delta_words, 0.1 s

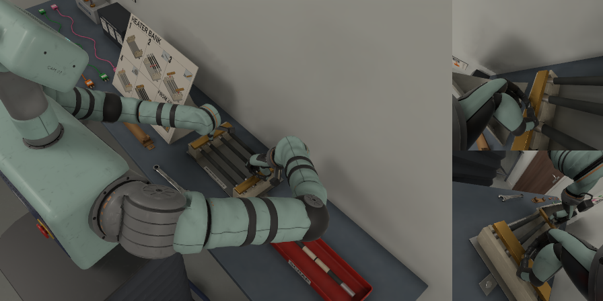R 84 953 687, 0 100 0, -78 1 63, 3, tips 14 27 90, 16 48 91, 5 37 59. L -63 953 861, 0 100 0, 6 0 -100, 3, tips 14 -27 90, 15 -49 91, 5 -36 59. Base. Camera 1011, -1 77 64, 100 1 0

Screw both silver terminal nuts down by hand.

R up 3 cw 18 close 3t501509497i501492496m500500498 L up 1 cw 17 close 3t500497499i501505498m500500497 B500500500
